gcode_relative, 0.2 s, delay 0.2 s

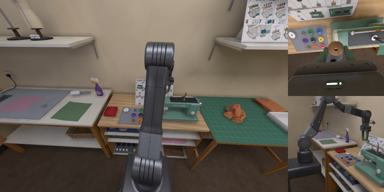R 611 -128 303, 0 0 -100, 1 -100 0, 53. Base. Camera -82 5 776, 79 5 -62, 7 -100 0

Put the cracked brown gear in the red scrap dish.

G91 G1 X-0.5 Y46.0 Z-13.8 A-0.3 B0.1 C0.0 S42.8
